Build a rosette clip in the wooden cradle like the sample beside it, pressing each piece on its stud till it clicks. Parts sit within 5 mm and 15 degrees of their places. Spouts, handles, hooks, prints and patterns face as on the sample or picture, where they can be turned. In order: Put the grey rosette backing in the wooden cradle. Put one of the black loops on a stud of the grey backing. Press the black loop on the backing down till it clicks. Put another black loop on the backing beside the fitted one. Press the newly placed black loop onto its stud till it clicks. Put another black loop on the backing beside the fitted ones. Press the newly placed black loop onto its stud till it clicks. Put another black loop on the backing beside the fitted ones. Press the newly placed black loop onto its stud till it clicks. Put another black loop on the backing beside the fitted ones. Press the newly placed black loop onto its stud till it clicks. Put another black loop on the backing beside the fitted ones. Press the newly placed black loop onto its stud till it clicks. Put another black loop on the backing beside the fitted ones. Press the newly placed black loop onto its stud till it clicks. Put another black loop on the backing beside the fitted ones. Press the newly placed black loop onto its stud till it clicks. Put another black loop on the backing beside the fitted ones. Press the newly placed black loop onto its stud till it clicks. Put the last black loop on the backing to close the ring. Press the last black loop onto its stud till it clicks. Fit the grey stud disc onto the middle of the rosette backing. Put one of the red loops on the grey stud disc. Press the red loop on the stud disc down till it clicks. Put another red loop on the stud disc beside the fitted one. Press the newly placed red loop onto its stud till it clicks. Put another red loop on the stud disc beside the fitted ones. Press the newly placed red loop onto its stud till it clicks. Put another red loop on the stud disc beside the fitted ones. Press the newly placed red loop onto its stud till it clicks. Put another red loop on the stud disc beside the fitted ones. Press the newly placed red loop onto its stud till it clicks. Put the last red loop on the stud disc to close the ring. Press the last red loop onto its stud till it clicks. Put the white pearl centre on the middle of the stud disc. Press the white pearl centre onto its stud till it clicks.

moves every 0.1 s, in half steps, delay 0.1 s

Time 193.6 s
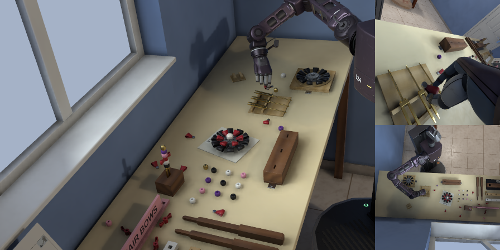C534 R554735652500600499510499401008t513523604i513550605m505537560r492534553l483534548e603670698

R591500566502498499500
R591502566
R589504565
R589506565
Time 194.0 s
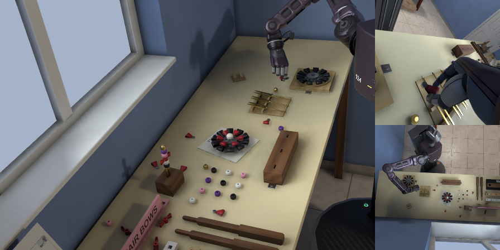C534 R569735663500600499511499401008t513523604i513550605m505537560r492534553l483534548e619659698

R588510563
R588514563502498499500
R576522555
R556530541
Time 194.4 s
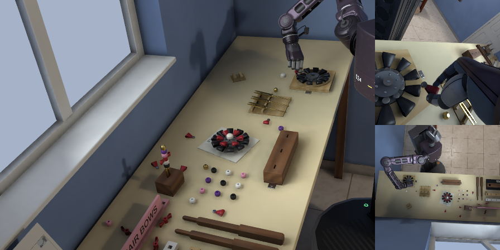C534 R588738678499600499512499401008t513523604i513550605m505537560r492534553l483534548e632653696

R532528522
R512516510
hold
hold
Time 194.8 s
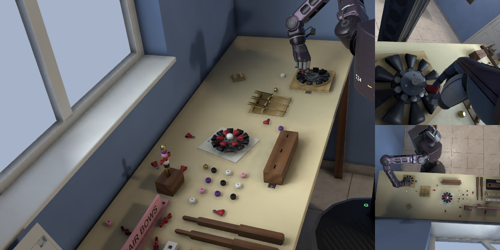C534 R595742682500600500512500401008t513523604i513550605m505537560r492534553l483534548e636654696

R499500496
hold
R499506498
R499510498
R499512498
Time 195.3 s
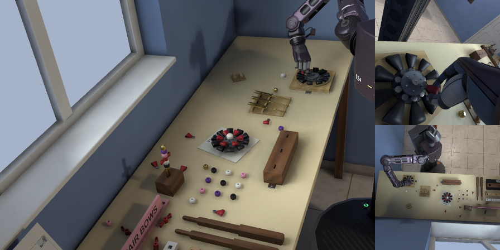C534 R595743682500600500512500401008t513523604i513550605m505537560r492534553l483534548e636654696

R499512496
R499508496
R499506498
R499502498
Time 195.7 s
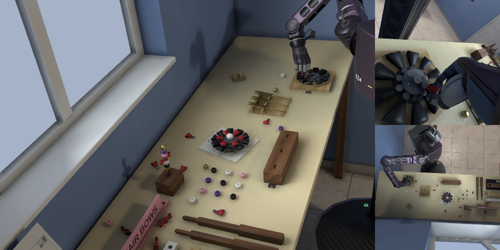C534 R595745682500600500512500401008t513523604i513550605m505537560r492534553l483534548e635655697

hold
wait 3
R497500497
hold
hold
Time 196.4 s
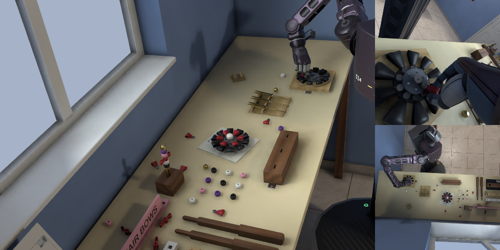C534 R595745682500600500512500401008t513523604i513550605m505537560r492534553l483534548e635655697

Rt499503500m500500499r500500499
hold
hold
Rt500501499i500499500
Rt501500500i500499500m500500501r500500501
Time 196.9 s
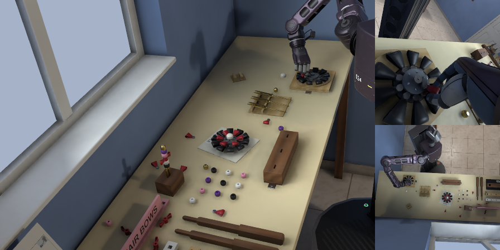C534 R594745682500600500512500401008t513524605i513550605m506537559r492534552l483534548e635655697

Rt501498500i500502500
Rt500495500i500504500
Rt500491500i500512500l500500501
Rt499493500m500500501r500500501
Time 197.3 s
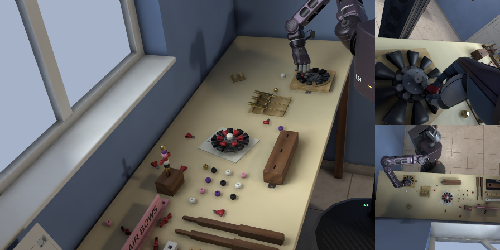C534 R594745682500600500512500401010t513522605i513552605m506537560r492534553l483534548e635655697

Rt500496500l500500501
Rm500500502r500500501l500500501
Rr500500501
hold
R499490498r500499501l500499501
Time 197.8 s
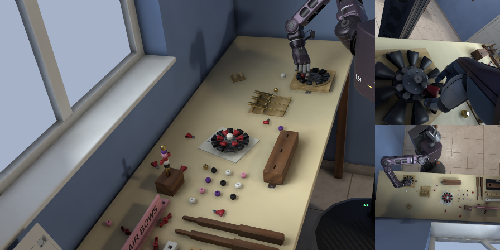C534 R594745682500600500512500401022t513515604i513563605m506537562r492534554l482534549e635656697

R499478498
R504470505506498500500
R513470518515498501500e516466485
R519480529525500503500
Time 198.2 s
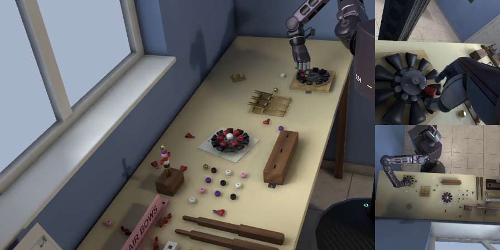C534 R595742682500600501513501401023t513515604i513563605m506537562r492533555l482533550e636654696

R521494528527500505500
R513508518522500502500
R505518509513500501500
R500526500
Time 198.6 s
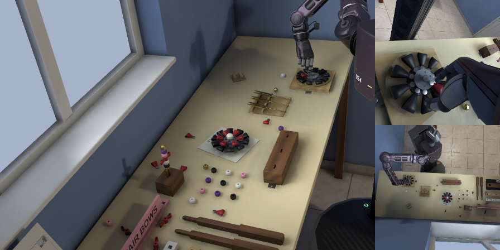C534 R598740688498599517513517402023t513515604i513563605m506537562r492533555l482533550e639647693

R499528496
R500528496
R499532498
R499532503i499506502
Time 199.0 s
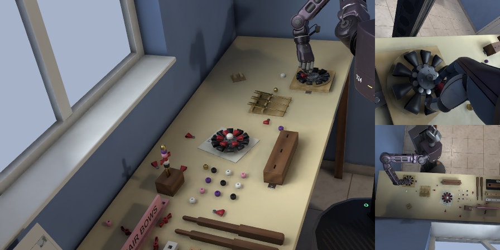C534 R598744688497598518513518403020t513515604i513558604m506537562r492533555l482533550e638649694

R498528507502500499500i499509503
Ri499513504
Ri499515505
Ri499517505
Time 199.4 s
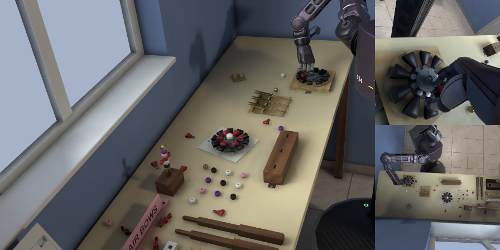C534 R599745686498598517512517402018t513515604i513554602m506537562r492533555l482533550e637650694

R498520511i499520505
R499498513i499522504
R496472508504498500500i499523503
R489460476500490500500i499521501
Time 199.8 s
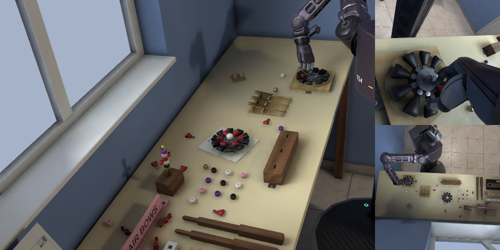C534 R599744687498598518512518402020t513515604i513557605m506537562r492533555l482533550e638649694

R480456435498478501500i500506499
R468466403496470500500i500491499e466482500
R455480393495468498500i500488499
R446492390494468496500
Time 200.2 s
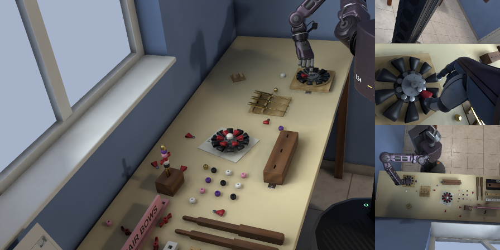C534 R595736679496599516524517404028t513515604i512574606m506537562r492533555l482533550e637645692

R441496394493466498500i500496500
R439498395493466498500
R435498396493466498500
R430500398494468496500
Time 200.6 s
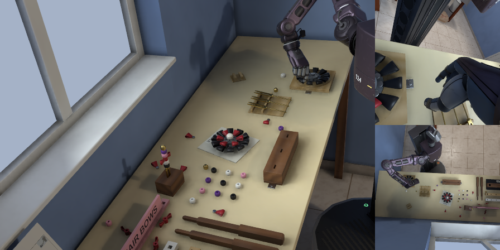C534 R586735661495599512543513411024t513515604i512565606m506537562r492533555l482533550e621651696

R425502402492466496500
R422504406494468496500
R424506411495468498500
R441506428495476498500e409596464
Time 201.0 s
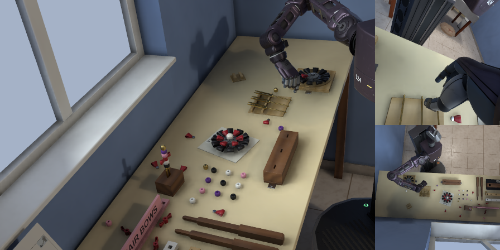C534 R570735639496600506564508424023t513515604i512565606m506537562r492533555l482533550e599672697

R462506455497484499500e437534470
R475502473500490500500e455496476
R479502478498490501500e465494481
R476502477497490499500e464496479
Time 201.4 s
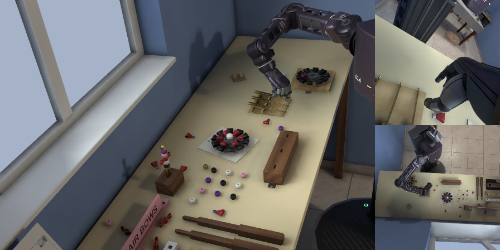C534 R562737629497600504573505432023t513515604i512565606m506537562r492533555l482533550e585684691

R476504475497490499500e467498480
R476504475499492498500e466496478
R458512462497486499500e443496457
R435524447497476497500e416490429
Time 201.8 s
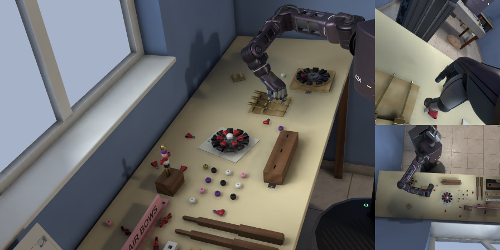C534 R556737625497600502578504437023t513515604i512565606m506537562r492533555l482533550e578683686

R430538445497472497500e415490421
R445548461499474496500e433492429
R471540481499484498500e462494456
hold
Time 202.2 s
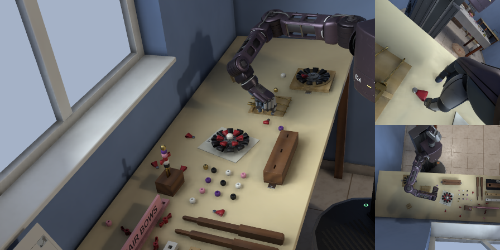C534 R545744616500600500587500450023t513515604i512565606m506537562r492533555l482533550e563682673

hold
hold
hold
R501500497
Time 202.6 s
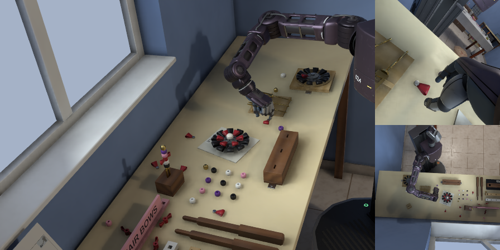C534 R543746615500600500588500453023t513515604i512565606m506537562r492533555l482533550e561681670

Rt499502500i500496500
R507508502499500498500t499504500i500493500
R517520506497498497500e504502505
R517530506t500504500i500493500e500500500
R510530503t500504500i500493500e496496495
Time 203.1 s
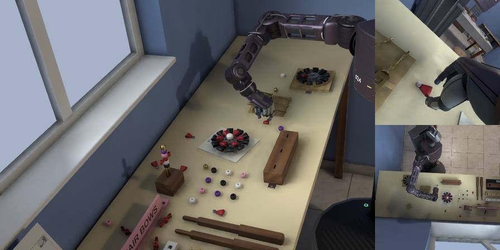C534 R545749616502600499589498454017t512518605i512559606m506537562r492533555l482533550e561682671

R504522499t501504500i501493500e492500490
R501514497t500505500i501493500e496498495
R502506499t500505500i501493500e496498495
Rt500505500i501493500
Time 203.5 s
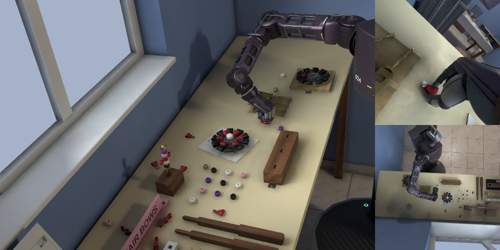C534 R546753616502600499589498454009t513522605i513551606m506537562r492533555l482533550e560681670

Rt500503499i500495498m500499499l500500499
Rm500499498r500501498
Rl500501498
Rm500500498
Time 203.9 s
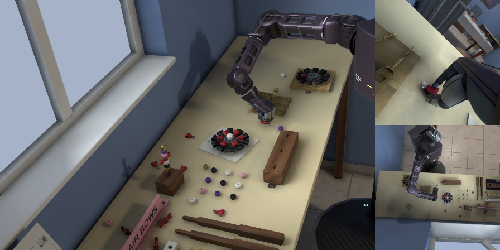C534 R546753616502600499589498454008t512522605i513549606m506536562r492534555l482533549e560681669

hold
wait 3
R504500499
hold
hold
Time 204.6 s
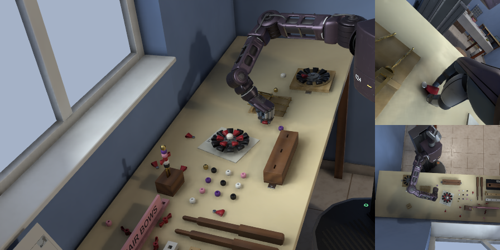C534 R546753616502600499589498454008t512522604i513549606m506537560r492534553l482533548e560681669

hold
R502482499
R502464499
R502450499
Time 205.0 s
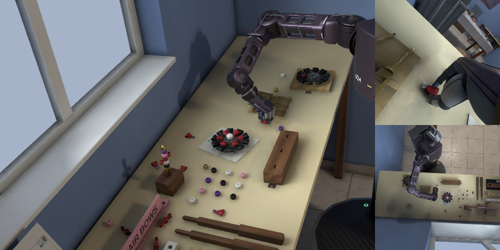C534 R546753616502600499589498454008t512522604i513549605m506537560r492534553l482533548e561681670

R502446499
R502434499503500501500
R501424497e509448507
R501430497e504444500
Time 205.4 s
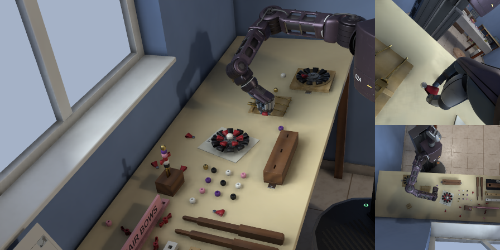C534 R546742616501600499589498454008t512522604i513549605m506537560r492534553l482533548e562677672

R501446497501500502500e504454499
R502470499
Rt502503499i501498499m500500499r500500499
hold
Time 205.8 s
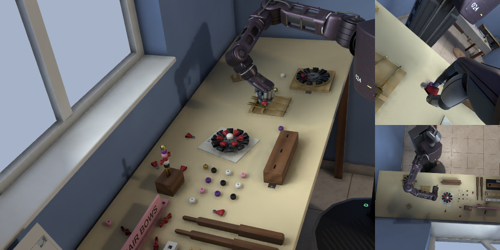C534 R546731616500600500589500454008t512522604i513549605m506537560r492534553l482533548e563668672

hold
hold
R504498499500504500500
R508492504503518501500
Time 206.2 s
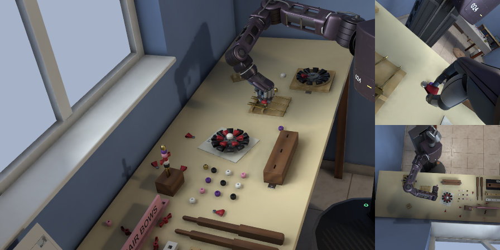C534 R546731616500600500589500454008t514522604i514550605m506537559r492534553l482533548e563668672

R513484512503540501500
R520476518501560502500
R522474518498564501500
R519478510497548499500
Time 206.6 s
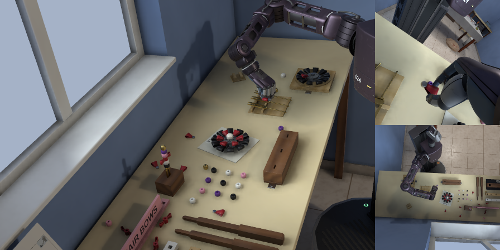C534 R547729618500600501580501440008t514522604i514550605m506537559r492534553l482533548e569669679

R510488503499524498500
hold
hold
R502500499500500500500
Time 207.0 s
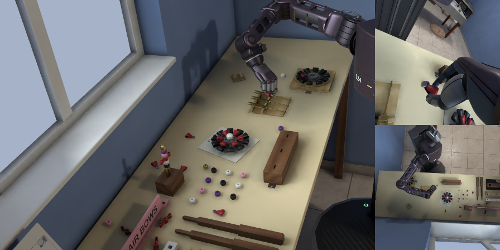C534 R550726620500600500560500420008t514522604i514550605m506537559r492534553l482533548e576670685

hold
R511502507
R530506518
R556510536500498500500
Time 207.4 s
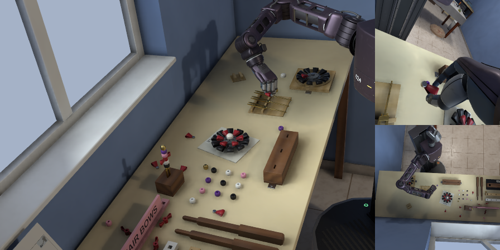C534 R550726620500600500560500420008t514522604i514550605m506537559r492534553l482533548e577670685

R580512549500496500500
R591512554500494500500t500503500i500497500
R591512554500490500500
R582512553500490500500
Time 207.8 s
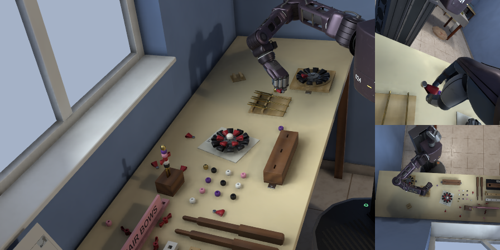C534 R561728628500600500561500421008t514522604i514550605m506537559r492534553l482533548e590677694

R566510546502490499500
R550508541502490499500
R541508536502490499500
R539508536501490497500
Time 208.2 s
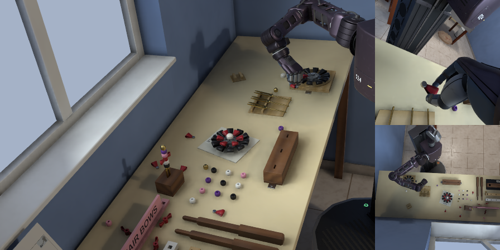C534 R577730638499600500567500425008t514522604i514550606m506537559r492534553l482533548e606681699

R549510550499486498500
R561512571500480500500
R567516586500474500500e571418497
R565518593502470499500e556416490
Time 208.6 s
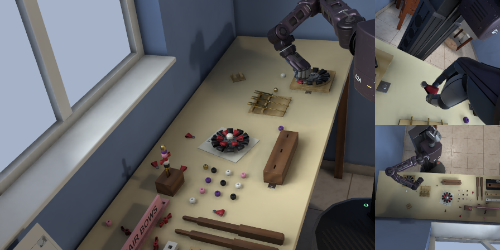C534 R586732649500600499573500432008t514522604i514550606m506537559r492534553l482533548e618673700

R557524594502468499500e535424485
R549528597502464499500t499503499e517432483
R537536580502466499500e493450488
R522538558500472500500e476474492
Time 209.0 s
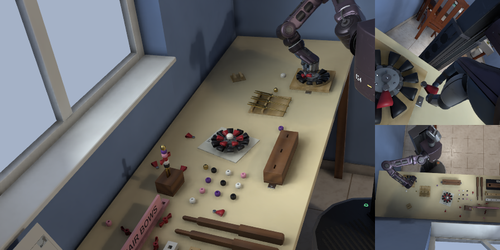C534 R598737667499600499586500449008t513522604i514550606m506537559r492534553l482533548e626657698

R511530530500482500500e478494498
Re487500499
R502504499502498499500
hold
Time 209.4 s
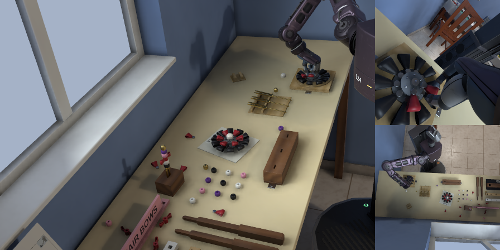C534 R601742675499600499592500461008t512523604i514550606m506537559r492534553l482533548e623654697

hold
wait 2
R497498497
hold
R497500497
